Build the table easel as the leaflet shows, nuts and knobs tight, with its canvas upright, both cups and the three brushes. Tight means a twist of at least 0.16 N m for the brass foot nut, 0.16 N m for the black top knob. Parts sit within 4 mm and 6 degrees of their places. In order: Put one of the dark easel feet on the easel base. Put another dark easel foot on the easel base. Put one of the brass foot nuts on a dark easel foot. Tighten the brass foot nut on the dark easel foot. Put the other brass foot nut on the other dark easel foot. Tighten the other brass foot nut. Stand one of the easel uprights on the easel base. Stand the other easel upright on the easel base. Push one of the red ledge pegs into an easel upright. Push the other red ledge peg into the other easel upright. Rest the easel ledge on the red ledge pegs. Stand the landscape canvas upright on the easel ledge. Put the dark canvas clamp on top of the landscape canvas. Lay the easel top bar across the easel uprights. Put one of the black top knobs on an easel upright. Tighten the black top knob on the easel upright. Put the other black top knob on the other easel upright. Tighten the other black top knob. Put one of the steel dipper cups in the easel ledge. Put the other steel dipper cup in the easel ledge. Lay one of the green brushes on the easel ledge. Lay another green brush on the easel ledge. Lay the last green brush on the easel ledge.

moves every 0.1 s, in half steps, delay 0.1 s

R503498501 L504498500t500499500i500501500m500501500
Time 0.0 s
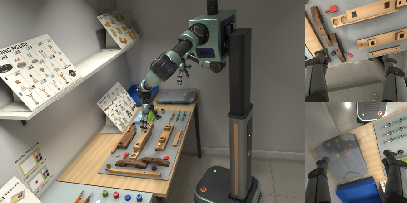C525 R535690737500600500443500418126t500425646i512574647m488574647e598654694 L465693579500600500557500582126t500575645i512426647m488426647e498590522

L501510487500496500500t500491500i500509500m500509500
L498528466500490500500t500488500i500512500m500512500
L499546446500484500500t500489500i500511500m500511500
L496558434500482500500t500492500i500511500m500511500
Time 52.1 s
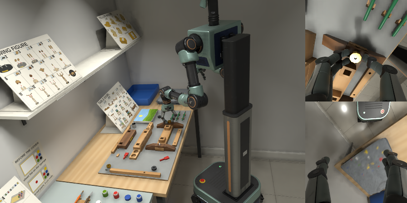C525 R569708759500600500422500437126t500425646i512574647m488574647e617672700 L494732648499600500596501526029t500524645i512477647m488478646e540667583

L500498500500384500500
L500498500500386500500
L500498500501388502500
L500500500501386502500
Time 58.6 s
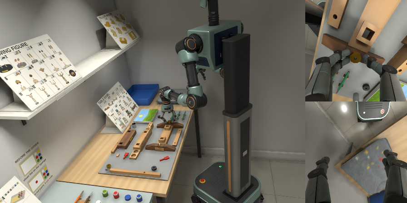C525 R569708759500600500422500437126t500425646i512574647m488574647e617672700 L493732648500600500402500478029t500524645i512478646m488477646e539667582

L503498497500388500500
L504498498500388500500
L504498498500386500500
L502498499500386500500
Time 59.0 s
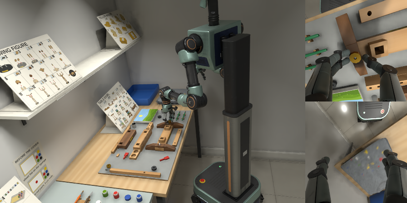C525 R569708759500600500422500437126t500425646i512574647m488574647e617672700 L494732647500600500449500414029t500524645i512478646m488477646e539667582

L502498499500388500500
L502498499500388500500
L504498498500388500500
L504498498501384502500
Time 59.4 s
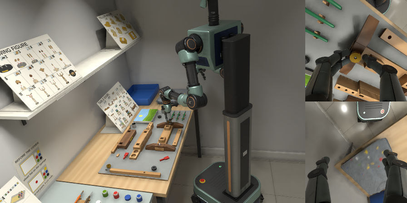C525 R569708759500600500422500437126t500425646i512574647m488574647e617672700 L494732647500600500528500404029t500524645i512478646m488477646e539667582

L502500499501386502500
L503500501500388500500
L503498501500388500500
L503498501500386500500
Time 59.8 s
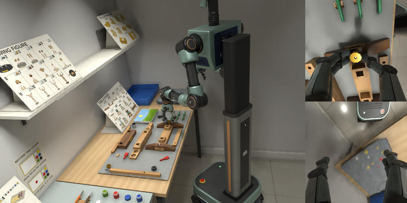C525 R569708759500600500422500437126t500425646i512574647m488574647e617672700 L494732647500600500594500466029t500524645i512478646m488477646e540667583

L502498499502388499500
L502498499502388499500
L500498500500386500500
L500498500500386500500
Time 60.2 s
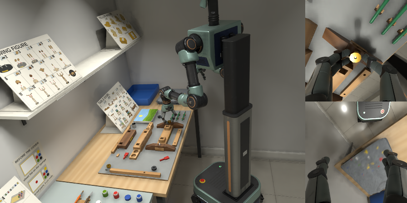C525 R569708759500600500422500437126t500425646i512574647m488574647e617672700 L494732648500600500589500546029t500524645i512478646m488477646e539667583

L500498500500386500500
L500498500500388500500
L500500500500388500500
L500500500500384500500
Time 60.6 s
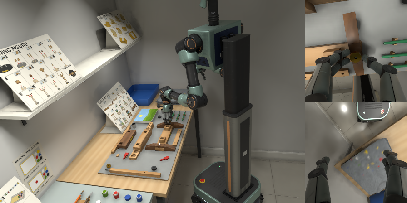C525 R569708759500600500422500437126t500425646i512574647m488574647e617672700 L494732648500600500536499593029t500524645i512478646m488477646e539667583

L499498498498392501500t500496500i500504500m500503500
L501498497498434501500t500495500m500504500
L502498499i500504500
Lt500499500i500501500m500500501
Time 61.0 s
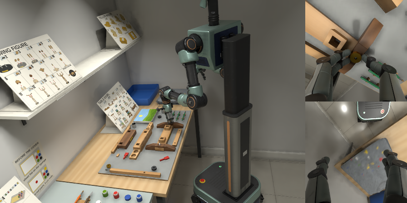C525 R569708759500600500422500437126t500425646i512574647m488574647e617672700 L493732648500600500467500594024t500521645i512480646m488479646e539667583

Lt500496498i500502499m500501499
Lt500493497i500504498m500504498
Lt500495498i500503499m500503499
hold
Lt500494498i500503499m500503499
Lt500493498i500504499
Lt500492498i500505499m500504499
L501498497500506500500
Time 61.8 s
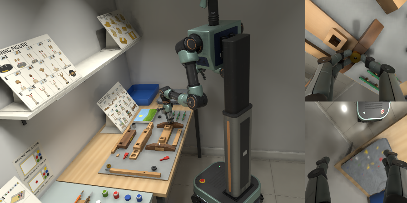C525 R569708759500600500422500437126t500425646i512574647m488574647e617672700 L494732648500600500466500594019t500518645i512483646m488482645e539667583

L503498497502544499500
L503498497503588501500t500493498
L503498497501608502500
L504500498498614501500
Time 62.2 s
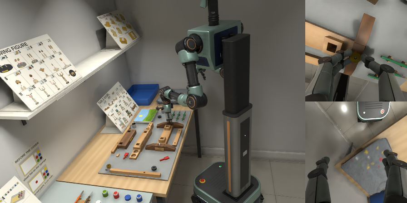C525 R569708759500600500422500437126t500425646i512574647m488574647e617672700 L494732648500600501506499600019t500518645i512483646m488482646e539667583

L504500498500616500500t500493497i500503499
L503498497500614500500t500494498m500502500
L503498497500616500500t500495498
L503500497500612500500t500495498i500503499m500502500
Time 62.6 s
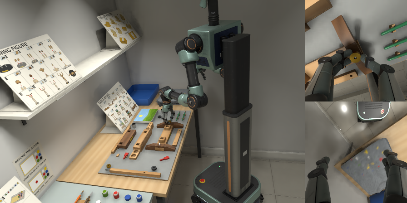C525 R569708759500600500422500437126t500425646i512574647m488574647e617672700 L494732648500600500578500562019t500518645i512483646m488482646e540667583

L501500497500614500500
L500500496500614500500
L501498497500614500500
L501498497500614500500
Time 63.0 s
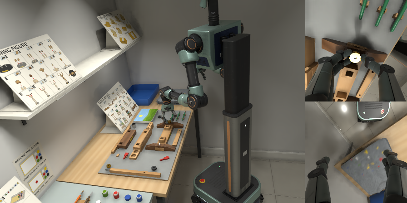C525 R569708759500600500422500437126t500425646i512574647m488574647e617672700 L494732648500600500599500485019t500518645i512482646m488482646e540667583

L501500497500614500500
L499500498500614500500
L499498498500612500500
L499498498500612500500
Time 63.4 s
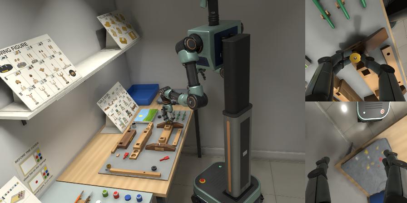C525 R569708759500600500422500437126t500425646i512574647m488574647e617672700 L494732647500600500556500417019t500518645i512482646m488481646e540667582

L499500498500614500500
L500500500500616500500
L500498500500614500500
L500498500500612500500
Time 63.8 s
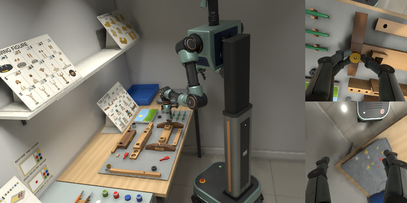C525 R569708759500600500422500437126t500425646i512574647m488574647e617672700 L494733647500600500477500403019t500518645i512482646m488482646e539667582

L500500500500614500500t500496499i500502499
L502500499501612502500i500503499m500503499
L502498499501614502500
L502498499500616500500t500494498i500504499
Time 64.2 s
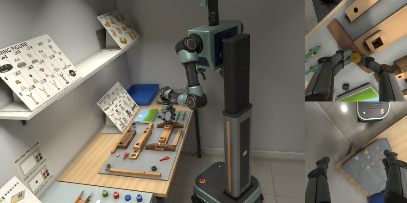C525 R569708759500600500422500437126t500425646i512574647m488574647e617672700 L493733647499600501408500460019t500518645i512482646m488482646e539666582

L502500499498616501500m500503499
L502500499498616501500
L502498499500614500500
L502500499500606500500t500496499i500503500
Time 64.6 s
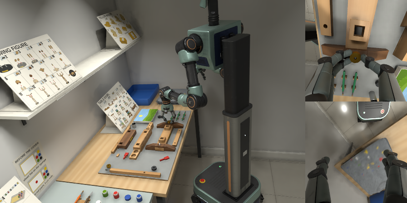C525 R569708759500600500422500437126t500425646i512574647m488574647e617672700 L493733648500600500405500532019t500518645i512483646m488482646e539667583

L502500499500568500500t500499500i500501500m500501500
L504498498500524500500t500501500i500499500m500499500
Lt500502500i500498500m500497500
Lt500503500i500496500m500496500
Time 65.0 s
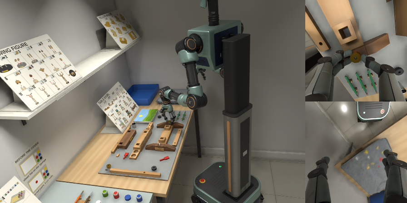C525 R569708759500600500422500437126t500425646i512574647m488574647e617672700 L493733648500600500425500566021t500520646i512482646m488481646e539667583

hold
Li500498500m500499500
Lt500501500
Lt500501500i500499500m500499500
Lt500501500
Lt500501500
Li500499500
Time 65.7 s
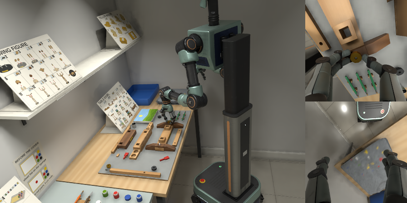C525 R569708759500600500422500437126t500425646i512574647m488574647e617672700 L494733648500600500425500566028t500523646i512478646m488477646e539667583

hold
L500498500500494500500
L499498498500456500500
L499500498500412500500
L499500498501392502500
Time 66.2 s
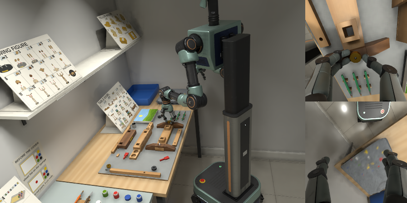C525 R569708759500600500422500437126t500425646i512574647m488574647e617672700 L493733648500600500412500548029t500523646i512478646m488477646e539667583

L501498497501388502500
L501498497500388500500
L501498497500388500500
L501498497500386500500
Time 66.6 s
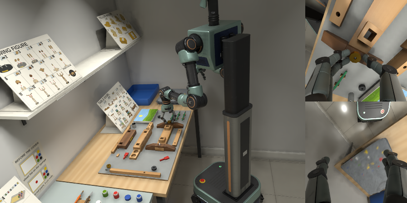C525 R569708759500600500422500437126t500425646i512574647m488574647e617672700 L493733648499600500405499469029t500523646i512478646m488477646e539667582

L504498498502388499500
L504498498502386499500
L503498497500384500500
L503498497500384500500
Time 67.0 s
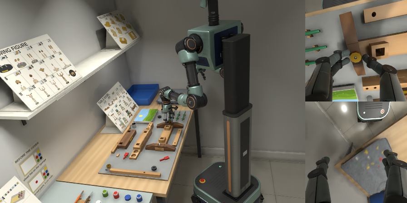C525 R569708759500600500422500437126t500425646i512574647m488574647e617672700 L493733647499600500468500405029t500523646i512478646m488477646e539667582

L504498498500386500500
L502498499502388499500
L503498501502388499500
L502500499500386500500
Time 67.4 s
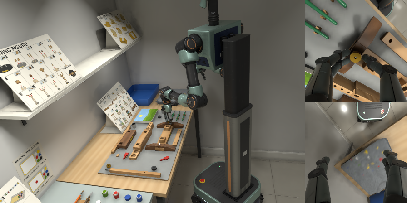C525 R569708759500600500422500437126t500425646i512574647m488574647e617672700 L494732647500600501549501413029t500523646i512478646m488477646e539666582

L502500499500388500500
L502498499500388500500
L503498501500386500500
L503498501500388500500
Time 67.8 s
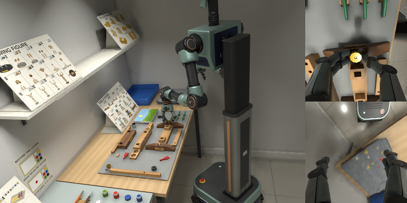C525 R569708759500600500422500437126t500425646i512574647m488574647e617672700 L494732648500600500597500476029t500523646i512478646m488477646e539667583

L503498501500386500500
L500498500500388500500
L500498500501388502500
L500500500501386502500
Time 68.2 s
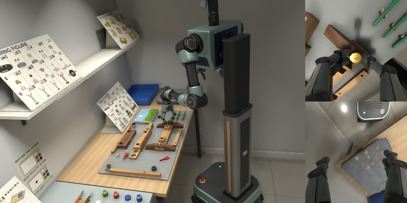C525 R569708759500600500422500437126t500425646i512574647m488574647e617672700 L494732648500600500588500547029t500523646i512478646m488477646e540667583

L502500499502386499500
L500498500502386499500
L500498500500388500500
L500498500500388500500
